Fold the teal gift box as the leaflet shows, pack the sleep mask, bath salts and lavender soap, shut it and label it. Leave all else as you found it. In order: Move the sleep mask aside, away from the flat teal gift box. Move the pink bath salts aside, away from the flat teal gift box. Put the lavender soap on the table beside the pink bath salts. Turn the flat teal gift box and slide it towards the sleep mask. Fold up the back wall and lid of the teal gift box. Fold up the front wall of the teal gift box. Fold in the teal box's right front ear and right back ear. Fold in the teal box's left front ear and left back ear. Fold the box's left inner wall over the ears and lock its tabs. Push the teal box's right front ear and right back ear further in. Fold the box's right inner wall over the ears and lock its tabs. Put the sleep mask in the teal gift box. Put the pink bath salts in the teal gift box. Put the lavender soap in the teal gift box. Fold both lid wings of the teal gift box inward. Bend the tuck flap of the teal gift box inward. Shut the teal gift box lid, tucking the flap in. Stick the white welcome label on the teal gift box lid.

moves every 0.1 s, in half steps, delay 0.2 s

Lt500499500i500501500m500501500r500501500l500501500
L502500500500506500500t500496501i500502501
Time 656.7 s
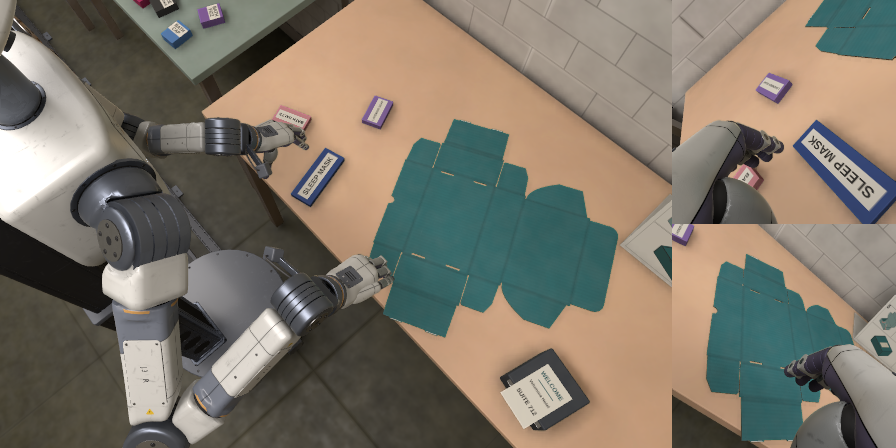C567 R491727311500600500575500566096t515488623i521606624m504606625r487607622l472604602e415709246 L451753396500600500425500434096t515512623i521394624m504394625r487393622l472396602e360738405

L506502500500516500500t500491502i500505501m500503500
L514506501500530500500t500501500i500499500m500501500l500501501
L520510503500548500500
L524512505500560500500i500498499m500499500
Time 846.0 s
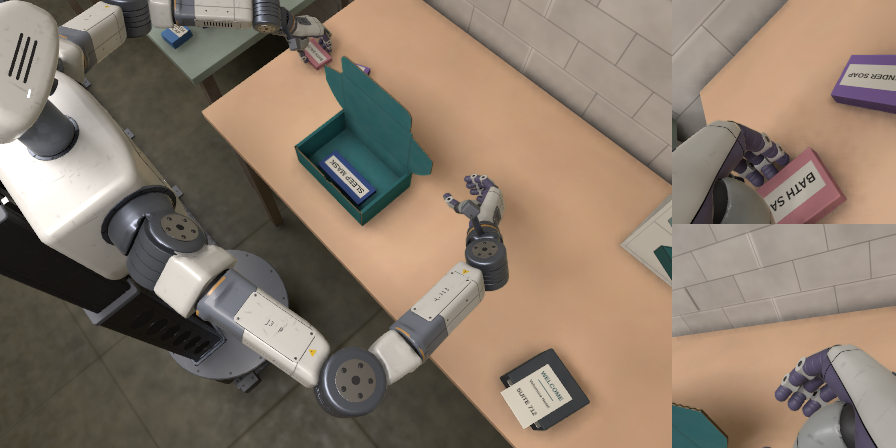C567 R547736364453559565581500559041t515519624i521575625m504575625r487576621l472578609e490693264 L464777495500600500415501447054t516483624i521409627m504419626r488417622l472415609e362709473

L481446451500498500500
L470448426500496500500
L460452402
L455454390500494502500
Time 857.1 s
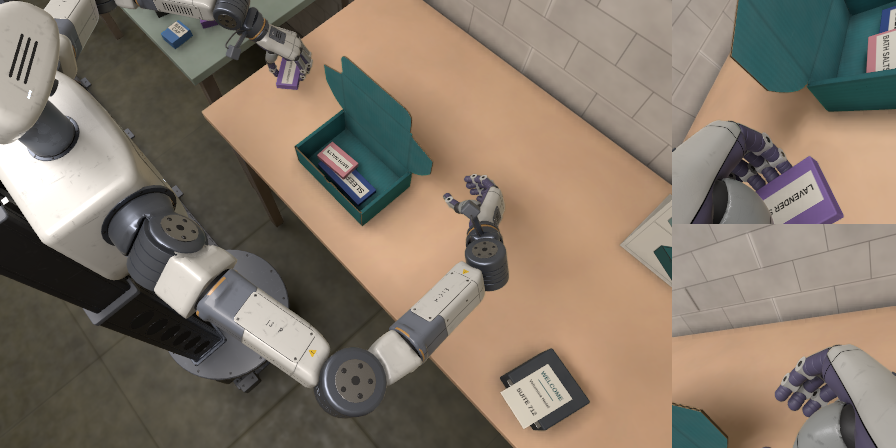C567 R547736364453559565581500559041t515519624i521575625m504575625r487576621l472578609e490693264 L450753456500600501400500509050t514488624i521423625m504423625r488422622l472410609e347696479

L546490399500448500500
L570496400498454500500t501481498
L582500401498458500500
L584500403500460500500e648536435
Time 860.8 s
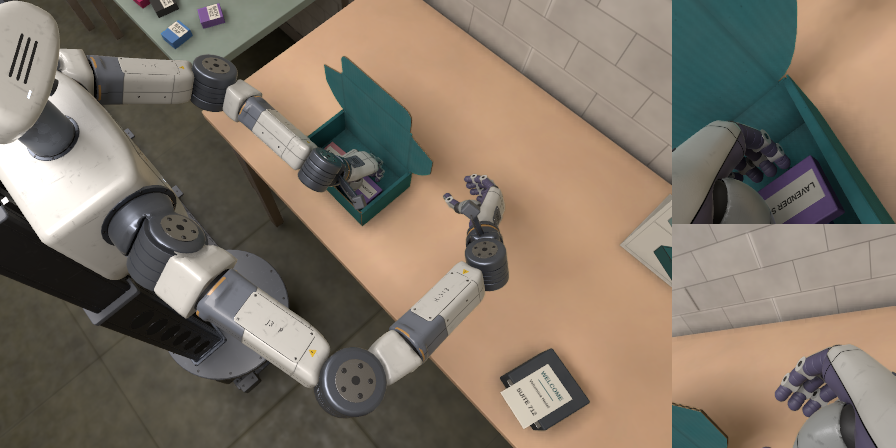C567 R547736364453559565581500559041t515519624i521575625m504575625r487576621l472578609e490693264 L497770386500600500424500434058t515487625i521415626m504414625r488412622l472410609e415717426

L462422534501504490500e482464573
L441442558501508482500m500499500e454478599
L425464581499510478500e421496615
L415474595498510474500e395502622
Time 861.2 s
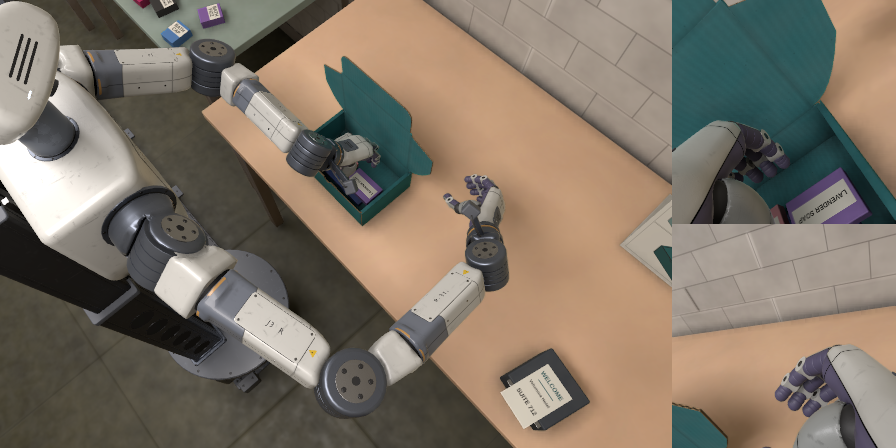C567 R547736364453559565581500559041t515519624i521575625m504575625r487576621l472578609e490693264 L493755388504600501424504436063t515492625i521414626m504414625r488413622l472410609e415712433

L412480597500510472500e379500615
L412482597500512472500e362496608
L414482597498512472500e347492595
L416482599496510472500e335486582
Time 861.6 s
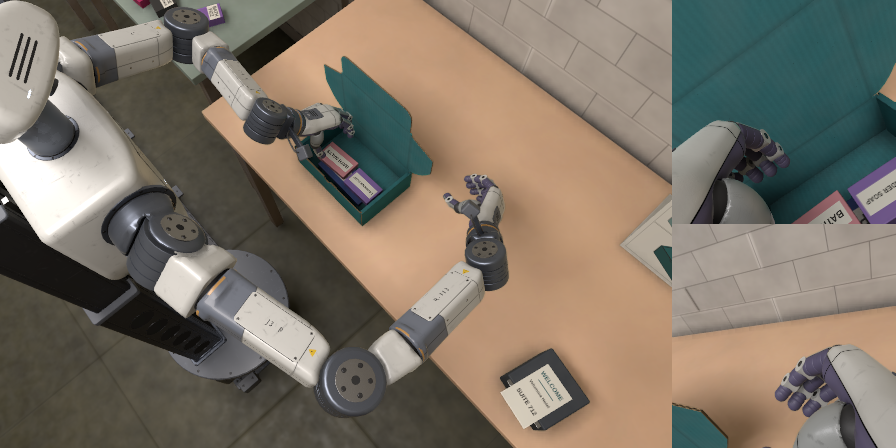C567 R547736364453559565581500559041t515519624i521575625m504575625r487576621l472578609e490693264 L479749406521598500421517440064t515493625i521413626m504413625r488413622l472410609e396711456

L424482603486508471500e322478567
L436480610470506470500e311468551
L457480613454504471500e325460530
L479478615438502474500
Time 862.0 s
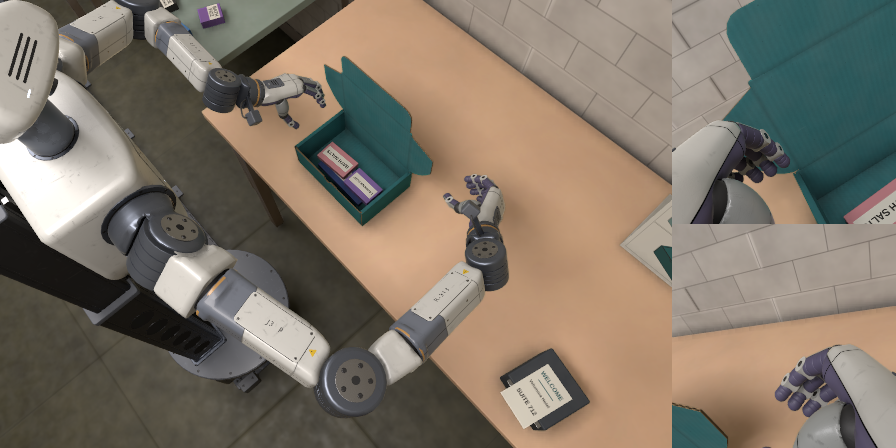C567 R547736364453559565581500559041t515519624i521575625m504575625r487576621l472578609e490693264 L463745424540592495422531445064t515493625i521413626m504413625r488413622l472410609e364709472

L506478608433502480500
L535478592433504492500
L552476573442504497500
L553478551456502503500e551426521
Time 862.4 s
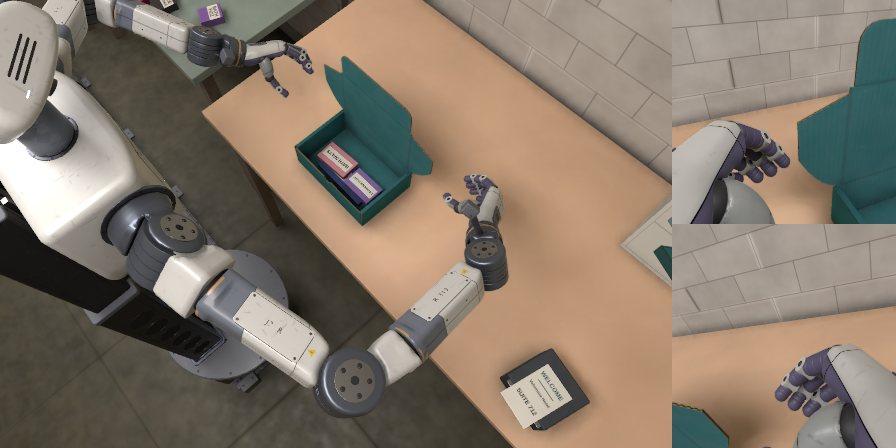C567 R547736364453559565581500559041t515519624i521575625m504575625r487576621l472578609e490693264 L458741445554575463426522437064t515493625i521413626m504413625r488413622l472410609e336701476

L538486530472500504500
L517492513486500503500
hold
L498500500500500500500
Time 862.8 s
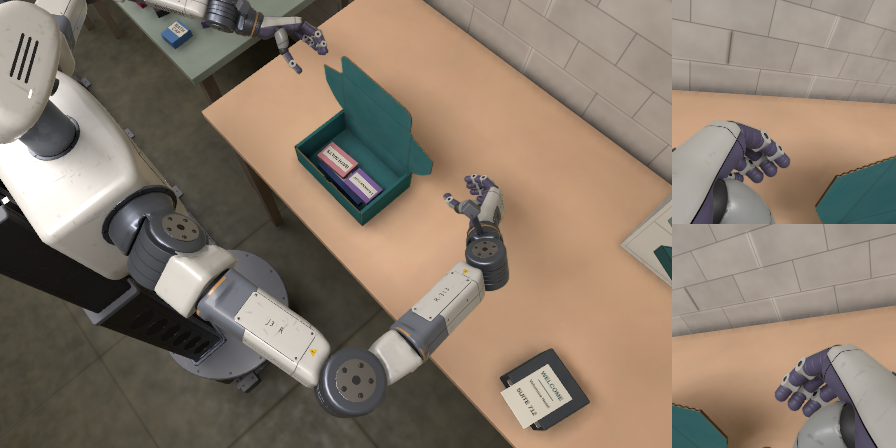C567 R547736364453559565581500559041t515519624i521575625m504575625r487576621l472578609e490693264 L467736455553560440425502434064t515493625i521413626m504413625r488413622l472410609e344688480

hold
hold
R490500509500498500500 L507500490t500496500i500504500m500505500r500504500l500505500
R481500521500496500500 L515500479t500489500i500511500m500511500r500512500l500512500
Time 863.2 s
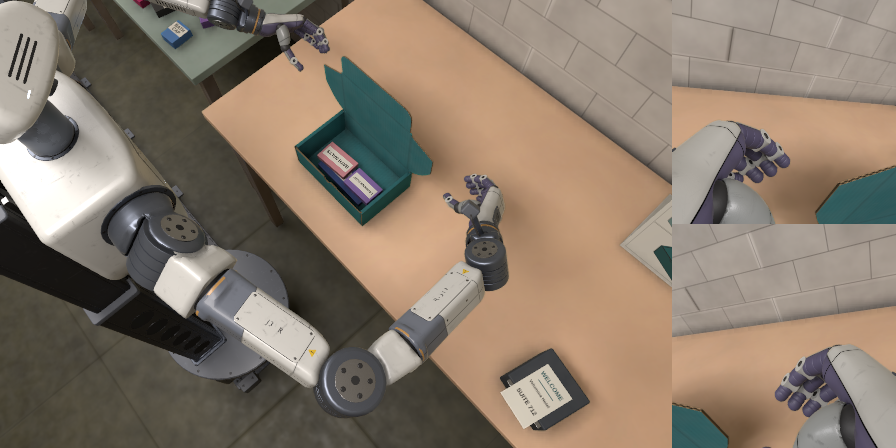C567 R547736364453559565581500559041t515519624i521575625m504575625r487576621l472578609e490693264 L467736456553559439424500434064t515493625i521413626m504413625r488413622l472410609e345686480

R466500538500492500500e509492510 L524502467t500496500i500501500m500501500r500505500l500505500
R457500551500488500500e513486515 L530502462t501484498i500508499m500504499r500505500l500504500
R453500555500488500500e515482517 L532500460t500497500i500505500m500504500r500503500l500502500
R457500549e515480515 L528500464t499498500i500505500m500505500l500503500
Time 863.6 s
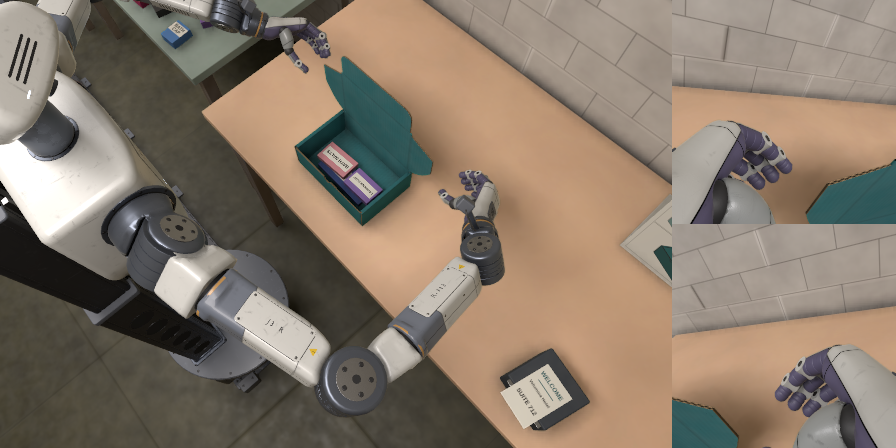C567 R543736367451559564579500561041t515519624i521575625m504575625r487576621l472578609e491693265 L470736452553559439425500434050t515486625i521420626m504420625r488421622l472420609e347690480

R464500540e511478509 L522500473t500496500i500503500m500501500
R472498532e508478508 L515500481t500501500i500500499m500501500
R479498523e509484510 L508498492t500502500i500499500
R485500515e506490508 L504500496i500499500
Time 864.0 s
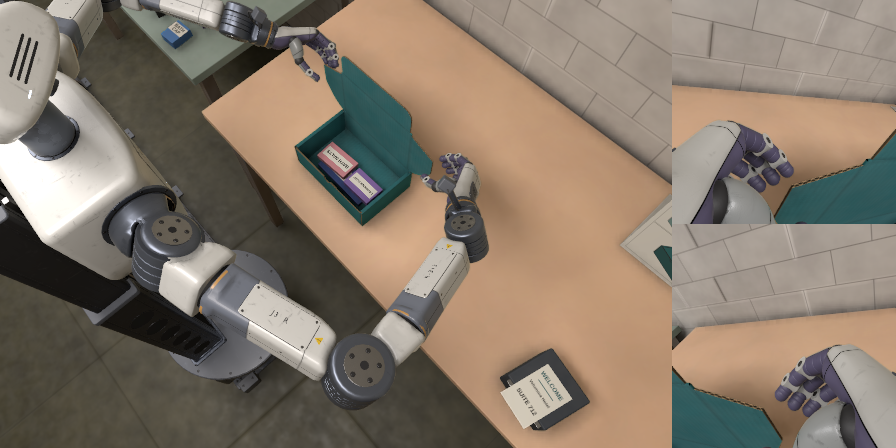C567 R534736378448559561576500565041t515519624i521575625m504575625r487576621l472578609e494688269 L476736445553559439425500434039t515478624i521426625m504423625r488424622l472422609e353695479

R492502506500498500500e502494502
R498500502
hold
hold
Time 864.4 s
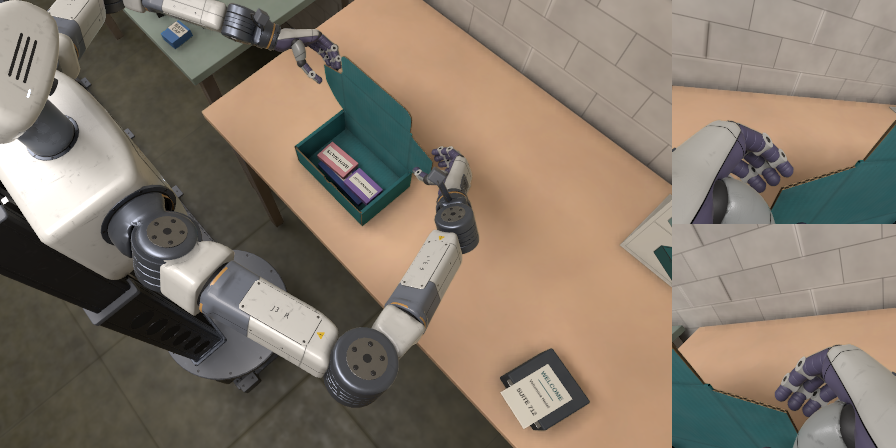C567 R532736381447559561576500565041t515519624i521575625m504575625r487576621l472578609e495687269 L477736444553559439424500434042t515481624i521425625m504424625r488424622l472422609e353696478

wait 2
Rt500505500i500496500m500495500r500495500l500496500 Lt500495500i500504500m500505500r500506500l500505500
hold
Ri500496500m500495500r500495500l500496500 Lt500495500i500504500m500505500r500506500l500505500
Rt500504500i500496500m500495500r500495500l500495500 Lt500496500i500504500m500505500r500506500l500505500
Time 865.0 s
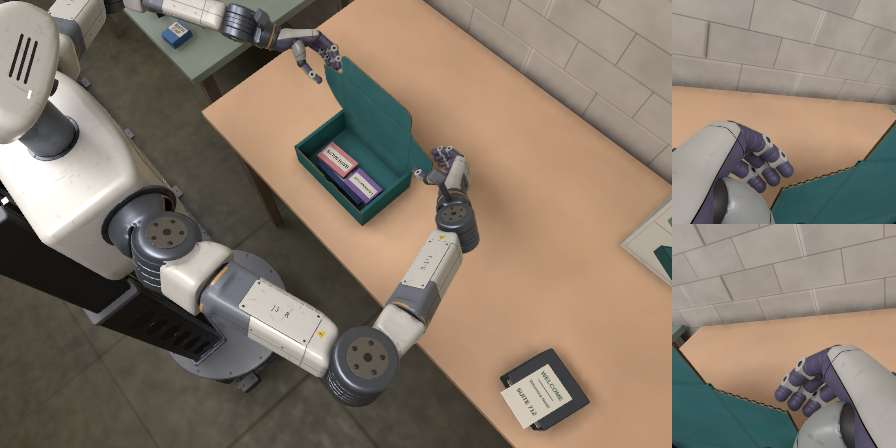C567 R532736381447559561575500566039t515520624i521574625m504574625r487575621l472577609e495687269 L477736444553559439425500434040t515481624i521426625m504425625r488425622l472423609e353696478

Rt500504500i500496500m500495500r500495500l500495500 Lt500496500i500504500m500505500r500506500l500505500
Rt500504500i500496500m500495500r500495500l501495500 Lt500496500i500504500m500505500r500506500l500505500
Rt500505500i500496500m500495500r500495500l501494500 Lt500496500i500504500m500505500r500506500l501505500
Rt500505500i500496500m500495500r500495500l500495500 Lt500496500i500504500m500505500r500506500l501505500
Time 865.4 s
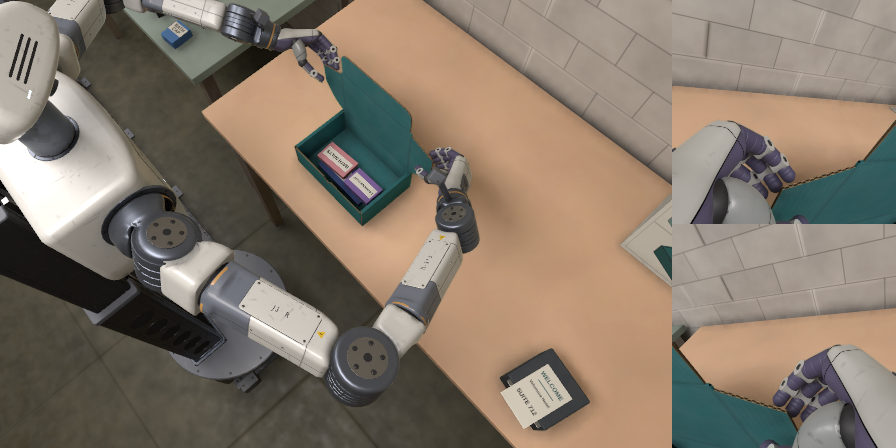C567 R532736381447559561575500566027t515525624i521569625m504567625r487568621l472571609e495687269 L477736444553559439425500434028t515475624i521431625m504432625r488434622l472430609e353696478

Rt500505500i500496500m500495500r500495500l500495500 Lt500495500i500504500m500505500r500506499l500505500
Rt500504500i500496500m500495500r500495500l500494500 Lt500495500i500504500m500505500r500506499l500505500
Rt500505500i500496500m500495500r500495500l500494500 Lt499495500i500504500m500505500r500505500l500505500
Rt500505500i500496500m500495500r500495500l500494500 Lt499495500i500504500m500505500r500504500l500505500
